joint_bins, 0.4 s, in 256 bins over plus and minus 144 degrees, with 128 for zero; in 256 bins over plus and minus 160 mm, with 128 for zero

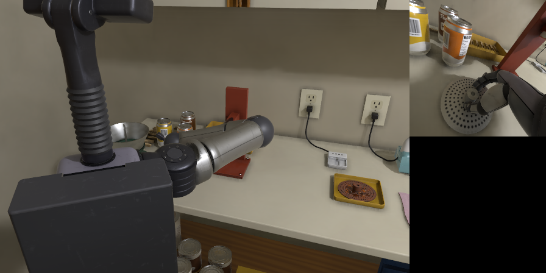R joints 102 71 59 123 -143 -77 142, 492 -278 25, 40 16 -90, 36 -93 0, 37, tips 13 15 105, 20 64 105, 6 64 105, -9 34 56. Torso joints 746. Base. Camera -572 -48 671, 86 -25 -44, -28 -96 -2

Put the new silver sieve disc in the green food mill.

128 128 128 128 128 128 128 93 128 133 127 128 125 128 128 124 128 128 128 128 128 128 128 128
